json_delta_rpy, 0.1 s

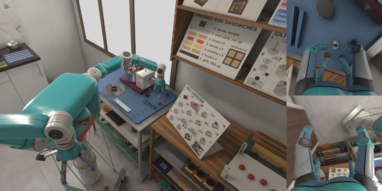R 315 -366 395, 0 0 -100, 0 100 0, 126, tips 0 -73 123, 72 0 123, 0 72 123, -72 0 123. L 466 584 75, 0 -1 -100, -66 75 -1, 40, tips 0 27 123, 27 0 123, 0 -27 123, -27 0 123. Base. Camera 667 -666 1035, -21 75 -63, 96 27 0

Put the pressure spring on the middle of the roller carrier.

{"left": {"position": {"x": 0.7, "y": 0.2, "z": -0.5}}}
